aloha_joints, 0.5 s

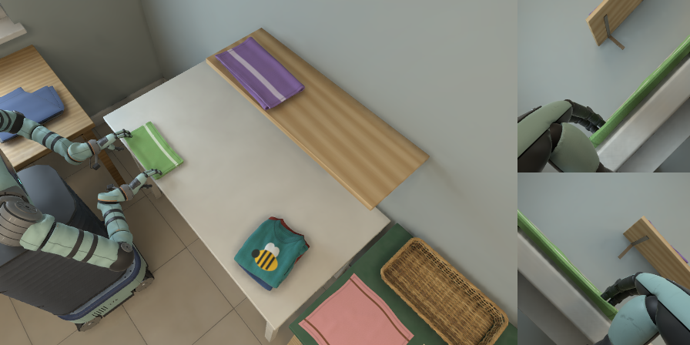R joints 37 41 -78 109 -19 -91 131, 466 -112 -7, 67 4 -74, 74 0 67, 62, tips 12 2 104, 18 77 105, 3 77 105. L joints 22 38 -60 110 -31 -75 115, 466 129 -7, 67 -3 -74, -74 0 -67, 62, tips 12 -2 104, 18 -76 105, 4 -77 105. Torso joints 231. Base. Camera 330 -950 1276, 33 40 -86, 77 -63 0
[0.378, 0.659, -1.056, 1.913, -0.547, -1.304, 2.014, 0.77, 0.012, -0.002, 0.104, 0.018, -0.076, 0.105, 0.004, -0.077, 0.105, 0.645, 0.707, -1.366, 1.902, -0.329, -1.592, 2.294, 0.77, 0.012, 0.002, 0.104, 0.018, 0.077, 0.105, 0.003, 0.077, 0.105, 0.231, 0.000, 0.000, 0.000]

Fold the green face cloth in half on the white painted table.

[0.361, 0.661, -1.058, 1.930, -0.556, -1.313, 2.013, 0.77, 0.013, -0.002, 0.105, 0.018, -0.076, 0.105, 0.004, -0.077, 0.106, 0.629, 0.707, -1.367, 1.916, -0.338, -1.605, 2.292, 0.77, 0.012, 0.002, 0.104, 0.018, 0.076, 0.105, 0.003, 0.077, 0.105, 0.231, 0.000, 0.000, 0.000]
